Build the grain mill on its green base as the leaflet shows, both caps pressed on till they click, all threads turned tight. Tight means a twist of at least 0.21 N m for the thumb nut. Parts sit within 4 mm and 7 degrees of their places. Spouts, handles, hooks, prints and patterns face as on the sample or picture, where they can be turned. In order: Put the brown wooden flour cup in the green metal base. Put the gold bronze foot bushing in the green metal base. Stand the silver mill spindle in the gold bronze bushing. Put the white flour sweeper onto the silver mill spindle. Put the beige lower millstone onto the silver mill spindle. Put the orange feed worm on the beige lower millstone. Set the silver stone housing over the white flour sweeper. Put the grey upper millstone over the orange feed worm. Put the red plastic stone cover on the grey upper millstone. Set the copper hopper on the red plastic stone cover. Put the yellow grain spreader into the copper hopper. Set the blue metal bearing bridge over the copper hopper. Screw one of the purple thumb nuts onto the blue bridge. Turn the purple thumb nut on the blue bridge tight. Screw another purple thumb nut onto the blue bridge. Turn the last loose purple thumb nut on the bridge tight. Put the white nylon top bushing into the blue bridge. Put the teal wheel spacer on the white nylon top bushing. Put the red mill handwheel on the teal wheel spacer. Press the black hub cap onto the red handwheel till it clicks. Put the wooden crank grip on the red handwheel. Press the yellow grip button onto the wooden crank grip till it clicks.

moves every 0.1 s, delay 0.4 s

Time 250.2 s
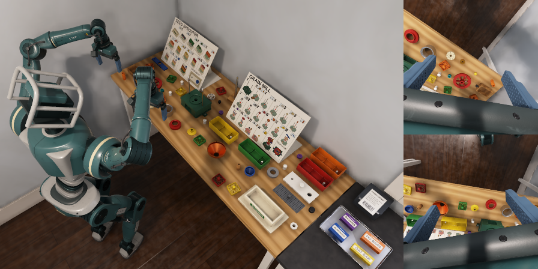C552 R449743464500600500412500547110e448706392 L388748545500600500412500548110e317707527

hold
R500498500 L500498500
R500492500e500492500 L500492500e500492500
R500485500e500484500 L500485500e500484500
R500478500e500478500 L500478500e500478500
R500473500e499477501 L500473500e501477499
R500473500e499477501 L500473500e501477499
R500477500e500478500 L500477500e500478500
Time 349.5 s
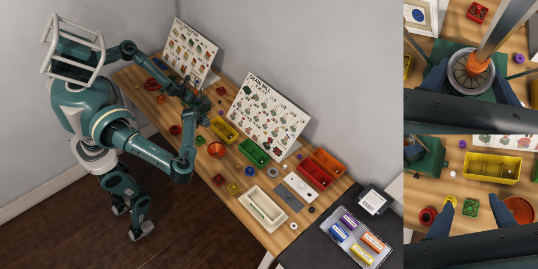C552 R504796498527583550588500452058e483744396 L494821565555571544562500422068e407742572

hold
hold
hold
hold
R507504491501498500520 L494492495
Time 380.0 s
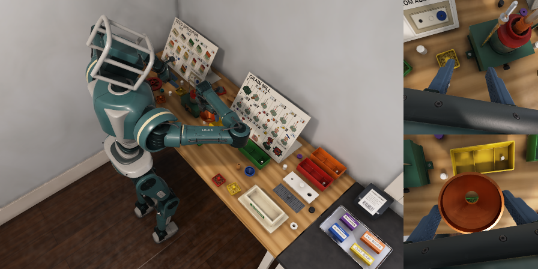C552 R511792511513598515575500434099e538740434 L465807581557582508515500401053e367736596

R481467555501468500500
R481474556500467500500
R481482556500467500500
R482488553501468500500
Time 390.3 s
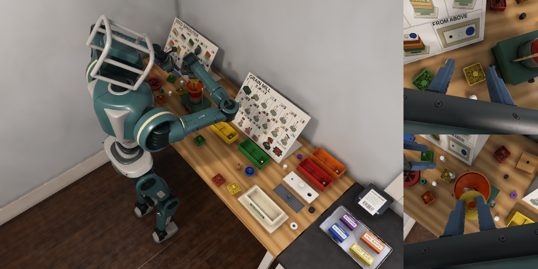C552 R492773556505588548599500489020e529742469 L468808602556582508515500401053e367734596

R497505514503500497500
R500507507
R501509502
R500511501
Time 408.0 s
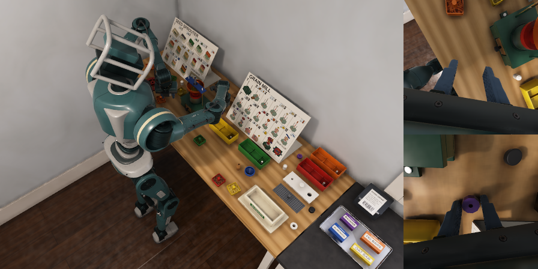C552 R530840552499600500560500580028e513762482 L456795540501595531600499500043e425722589

hold
R500489500
R499477502
R497464509500498500500
R493457515500495500500
R490449522500493500500
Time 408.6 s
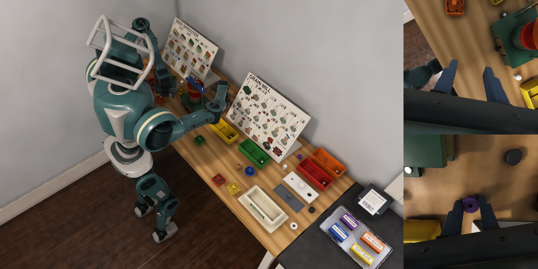C552 R530840552499600500560500580027e513762482 L456795540501595531600499500043e425722589

R489445525500492500500
R488443526500491500500
R486444526500491500500
R479448525499491500500
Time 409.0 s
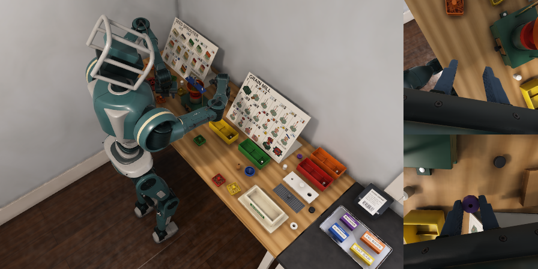C552 R529827555500600501557500582027e516755483 L456795540501595531600499500043e425722589

R469452524500490500500
R457462521500487500500
R449473517500484500500
R444486513500483500500
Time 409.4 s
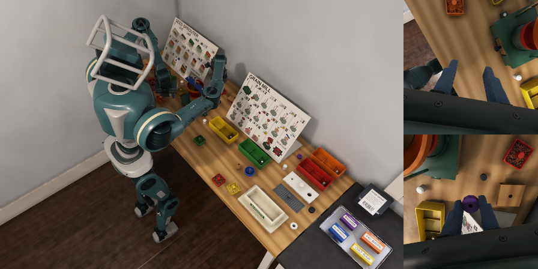C552 R524803565499600501546500589027e510743492 L456795540501595531600499500043e425722589

R445494509500485500500
R456499505500489500500
R471500503500493500500
R486500501500496501500
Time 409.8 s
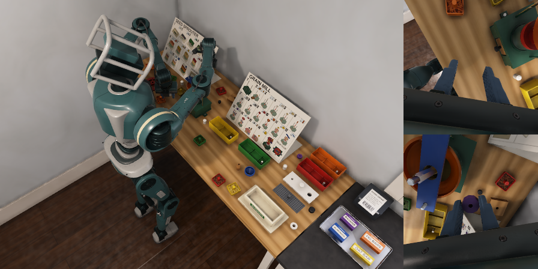C552 R507787574499600500529500596027e500735500 L456795540501595531600499500043e425722589

hold
hold
hold
R492501501
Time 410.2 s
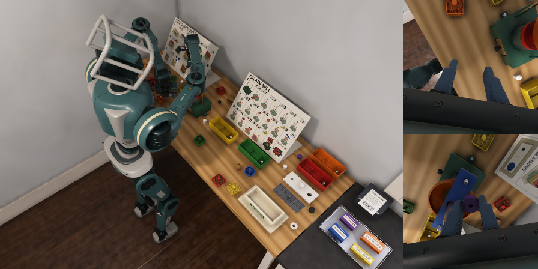C552 R489785577500600500513500599027e495734502 L456795540501595531600499500043e425722589

R485502502
R485504502500500499500
R493506501
R498505500
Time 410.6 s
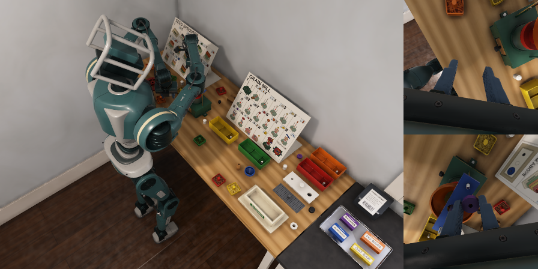C552 R488785577499600500511500599027e495734502 L456795540501595531600499500043e425722589

hold
hold
hold
R500501500
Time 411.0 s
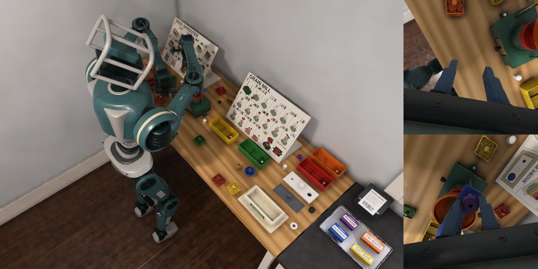C552 R483787577500600500511500599027e493735503 L456795540501595531600499500043e425722589

R500502500
R500503499
R500504499
R500504500
R500504500
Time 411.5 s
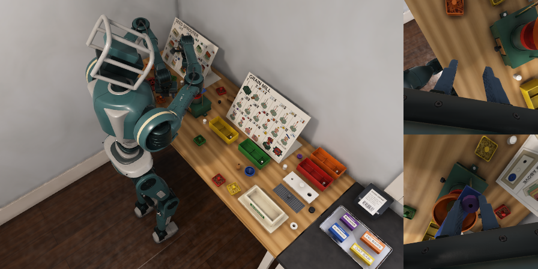C552 R483788577500600500511500599027e493735503 L456795540501595531600499500043e425722589

hold
R500501500
hold
hold
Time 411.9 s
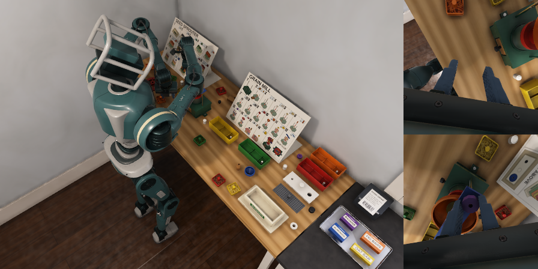C552 R483789577500600500511500599027e493736503 L456795540501595531600499500043e425722589

R500504500
R500508500500504500500
R500507500500523500500
R500502500500544500500
R500502500500555500500
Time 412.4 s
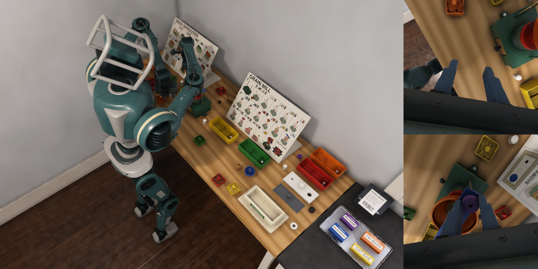C552 R483790577500600500511500599027e493736503 L456795540501595531600499500043e425722589

R500502500500558500500
R500502500501558500500
R500502500501558500500
R500502500500558500500
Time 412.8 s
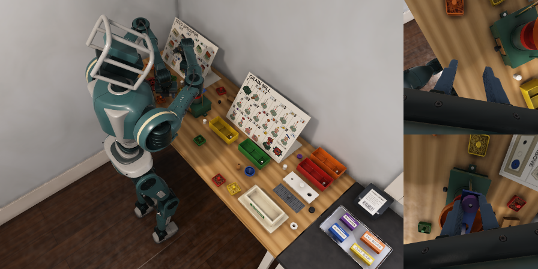C552 R483792577500600500558500581027e493737503 L456795540501595531600499500043e425722589

R500502500500559500500
R500502500500559500500
R500502500500558500500
R500502500500558500500
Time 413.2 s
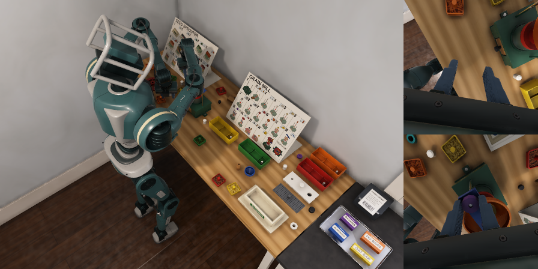C552 R483792577500600500599500513027e493737503 L456795540501595531600499500043e425722589

R500502500501558500500
R500502500501559500500
R500502500500559500500
R500502500500558500500
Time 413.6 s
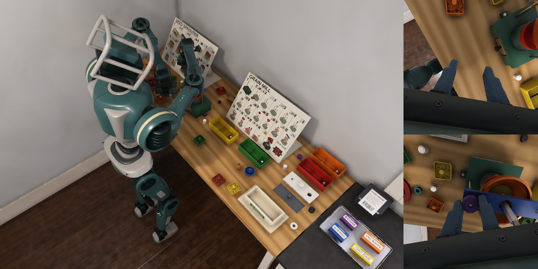C552 R483792577500600500583500444027e493737503 L456795540501595531600499500043e425722589

R500502500500558500500e500506498
R500502500500558501500
R500502500501559500500
R500502500501558500500
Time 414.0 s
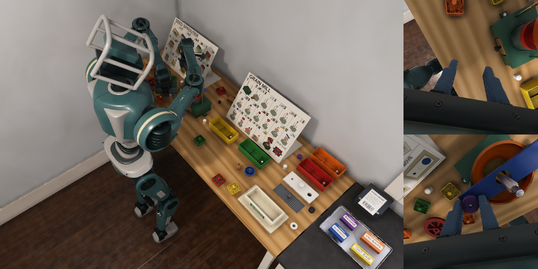C552 R483792577500600500515500401027e493737503 L456795540501595531600499500043e425722589

R500502500500554500500
R500502499500536500500
hold
hold
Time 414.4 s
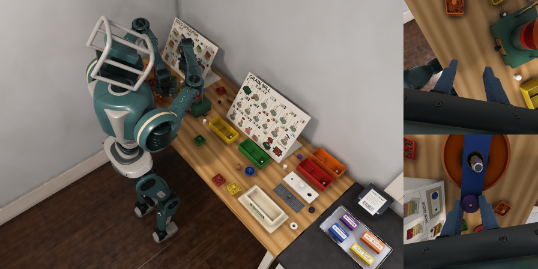C552 R483792577500600500438500422027e493739503 L456795540501595531600499500043e425722589

hold
R500500500
hold
hold
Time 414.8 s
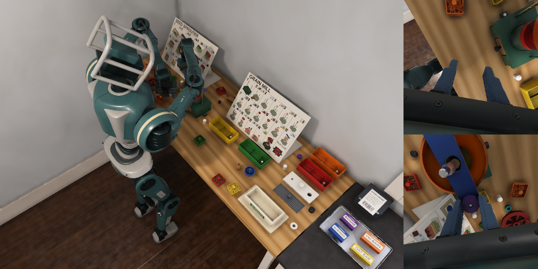C552 R483792577500600500411500453027e493739503 L456795540501595531600499500043e425722589

hold
R500501499500478500510
R500502499500456500509
R500501500500444500500
R500500500500444500500
R500500500500444500500
R500500500500443500500
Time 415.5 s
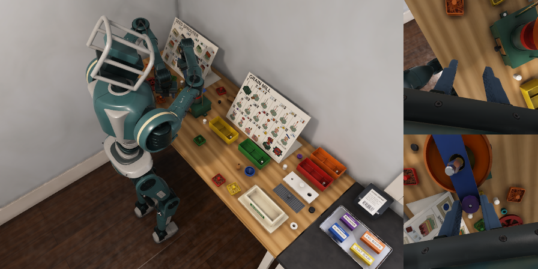C552 R483792577500600500423500437035e493739503 L456795540501595531600499500043e425722589

R500500500500443500500
R500500500500444499500
R500500500500444499500
R500499501500443500500
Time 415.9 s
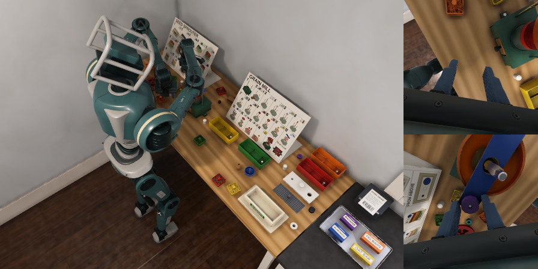C552 R483792577499600500502500400036e493739503 L456795540501595531600499500043e425722589

R500499501500443500500
R500500500500444500500
R500500500500444500500
R500500500500443500500
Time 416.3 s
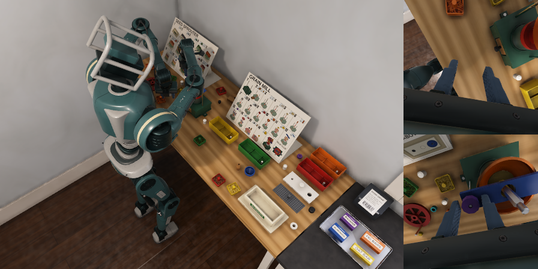C552 R483792577500600500574500432036e493738503 L456795540501595531600499500043e425722589

R500500500500443500500
R500500500499443500500
R501500500500444499500
R500500500500444500500
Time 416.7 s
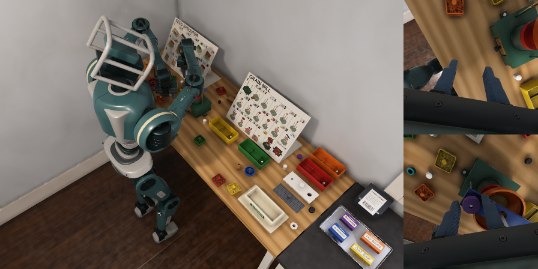C552 R483792577499600500600501506036e493738503 L456795540501595531600499500043e425722589

R500500499500444500500
R500500500500443500500
R500500500500443500500
R500500500499444500500
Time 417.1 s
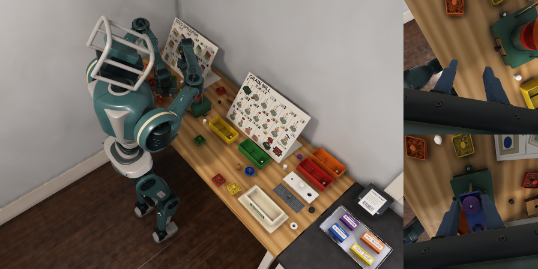C552 R483792577500600500565500576036e493737503 L456795540501595531600499500043e425722589

R500500500499444500500
R500500500500443500500
R500500500500443500500
R500500500500443500500
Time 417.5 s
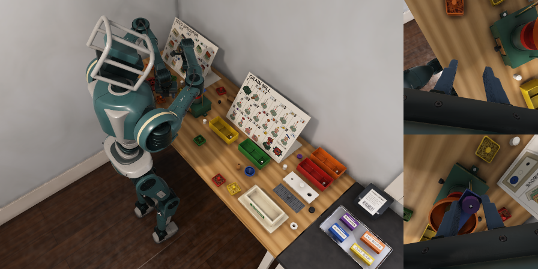C552 R483792577499600500499500600036e493737503 L456795540501595531600499500043e425722589

R500500500500444500500
R500500500500447500464
R500500500500466499500
R500500500500490499500
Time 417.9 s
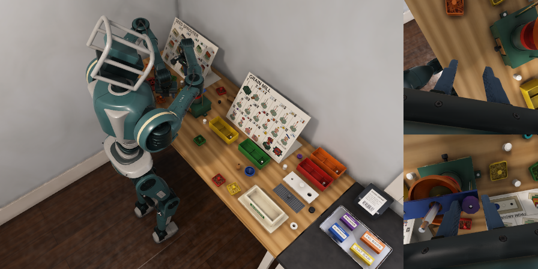C552 R483792577499600500427500569036e493737503 L456795540501595531600499500043e425722589

R499500500500520500500
R499500500500543500500
R499500500500555500500
R499500500500557500500
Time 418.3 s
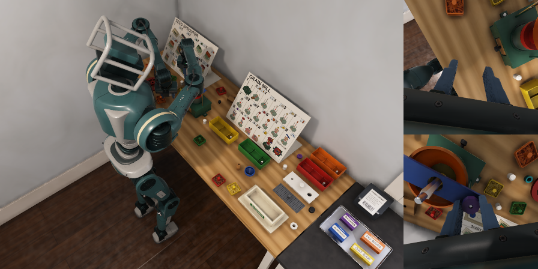C552 R483792577500600500401500516027e493737503 L456795540501595531600499500043e425722589

R500500500501557500500
R500500500501556500500e502503499
R500500500500556500500
R500500500500557500500
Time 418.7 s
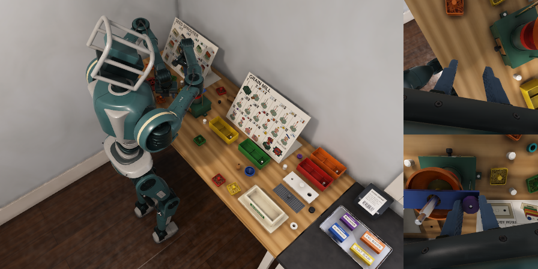C552 R483792577500600500435500576027e493737503 L456795540501595531600499500043e425722589

R500500500501557500500
R500500500501557500500
R500500500501556500500
R500500500501556500500
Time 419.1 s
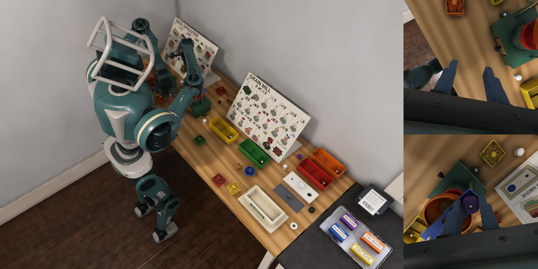C552 R483792577500600499509501600027e492737503 L456795540501595531600499500043e425722589

R500500500501557500500
R499500500501557500500
R499500500501557500500
R499500500500557500500
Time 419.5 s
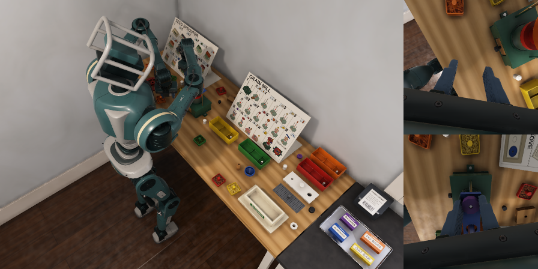C552 R483792577500600499571501570027e492737503 L456795540501595531600499500043e425722589

R499500499500557500500
R499500499500556500500
R499500499500556500500
R499500500500557500500e499503499
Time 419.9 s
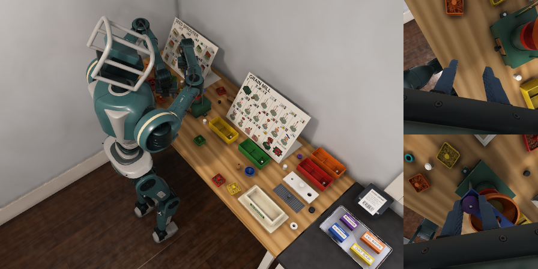C552 R483792577499600500600501496027e493737503 L456795540501595531600499500043e425722589

R499500500500557500500
R499500500500557500500
R499500500500556500500
R499500500500556500500
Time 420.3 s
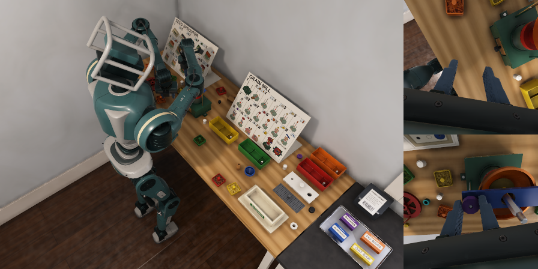C552 R483792577500600500558500419027e493738503 L456795540501595531600499500043e425722589

R499500500500557500500
R499500500501557500500
R499500500501556500500
R499500500500553500500
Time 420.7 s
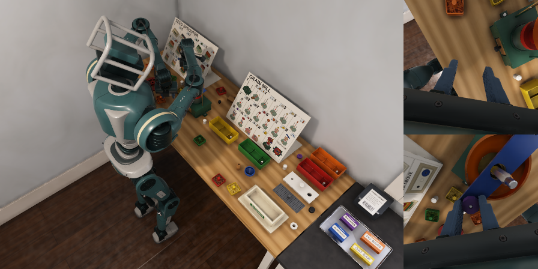C552 R483792577500600500482500402027e493738503 L456795540501595531600499500043e425722589

R499500500500534500500
R499500500501514500500
hold
hold
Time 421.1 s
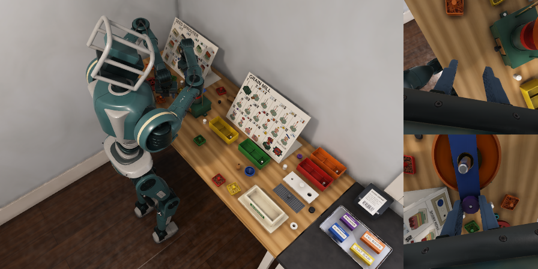C552 R483792577500600500423500437027e493738503 L456795540501595531600499500043e425722589

R499500500500477500510
R499500500500454500509
R499500500500443500500
R501500500500443500500
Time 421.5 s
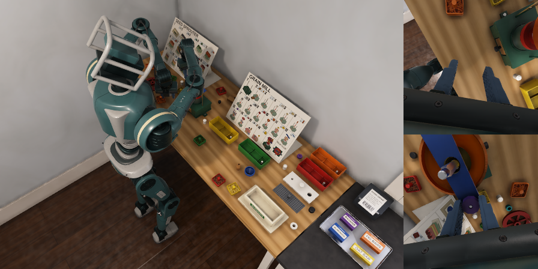C552 R483792577500600500411500455027e493738503 L456795540501595531600499500043e425722589

R501500501500444500500
R501500501500444500500
R500500500500444500500
R500500500500443500500
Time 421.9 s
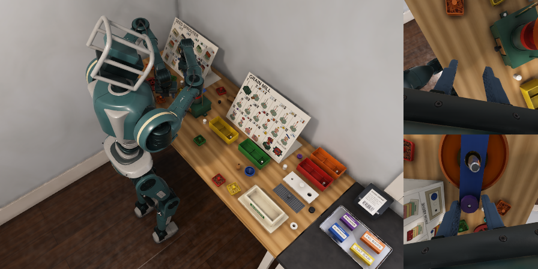C552 R482792577499600500453499412036e493738503 L456795540501595531600499500043e425722589

R500500500500443500500
R500500500500444500500
R500500500500444500500
R501500500500443500500
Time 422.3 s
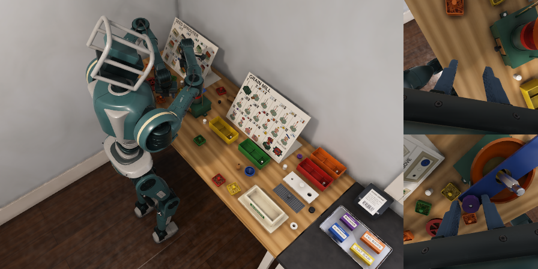C552 R483792577499600500541500409036e493738503 L456795540501595531600499500043e425722589

R500500500500443500500
R500500500500444500500
R500500500500444500500
R500500500500443500500
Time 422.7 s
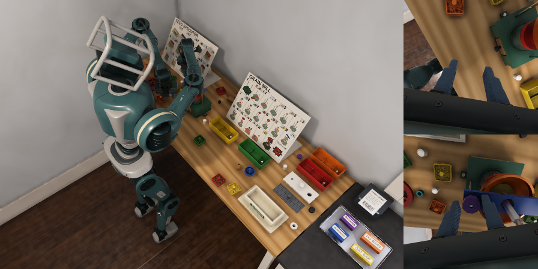C552 R483792577499600500590500457036e492738503 L456795540501595531600499500043e425722589

R500500500500443500500
R500500500500444500500
R500500500500444500500
R500500500500443500500
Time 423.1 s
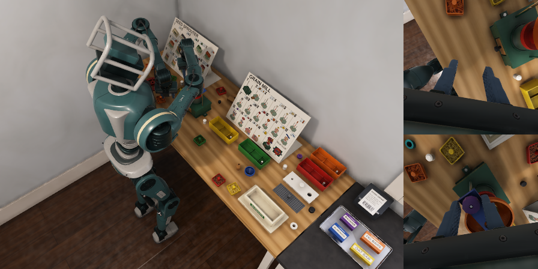C552 R483792577500600500594500535036e493737503 L456795540501595531600499500043e425722589

R500500500500443500500
R500500500500444500500
R501500500500444500500
R501500500500443499500
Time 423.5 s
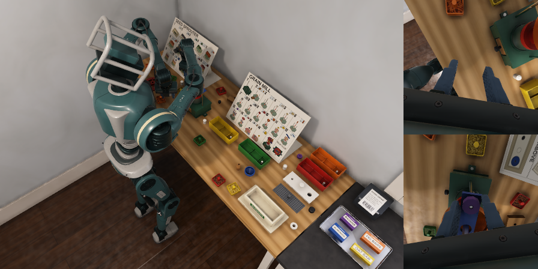C552 R483792577500600500539500592036e493737503 L456795540501595531600499500043e425722589

R500500500500443499500
R500500500499444500500
R500500500499444500500
R500500500500447500464
